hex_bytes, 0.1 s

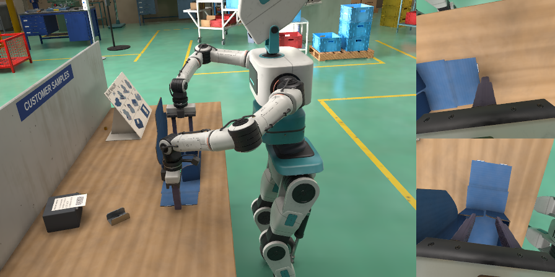R -158 729 1536, 0 100 0, 100 0 -1, 59. L -162 806 1118, 0 100 0, 0 0 -100, 0. Base. Camera 820, -3 43 90, 100 6 0

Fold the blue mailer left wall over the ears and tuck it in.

80080080080080080088C800800800800800800FFC800800800
